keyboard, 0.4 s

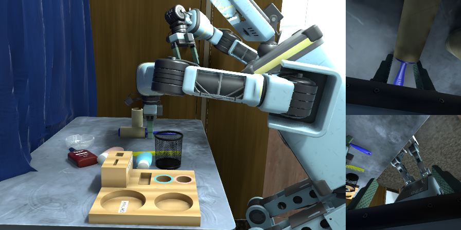R 67 90 1331, 28 93 -24, 63 0 77, 110. L -78 356 1150, 0 100 1, -2 -1 100, 42. Base. Camera 373, 1 24 97, 100 -3 0

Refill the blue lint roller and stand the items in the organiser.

L> x40
